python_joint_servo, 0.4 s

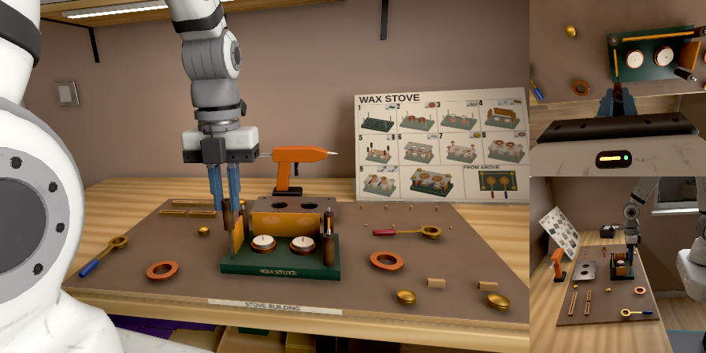R joints -4 14 134 0 31 -4, 420 23 137, 0 0 -100, 14 -99 0, 16. Torso joints 587. Base. Camera -13 -204 329, 90 33 -30, 32 -94 -6
arm.servo_j([-0.063, 0.248, 2.343, 0.000, 0.550, -0.078])
arm.gripper.move(0.016)
torso.move(0.587)
base.move(0.000, 0.000, 0.000)

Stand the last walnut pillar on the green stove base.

arm.servo_j([-0.064, 0.348, 2.369, 0.004, 0.415, -0.080])
arm.gripper.move(0.000)
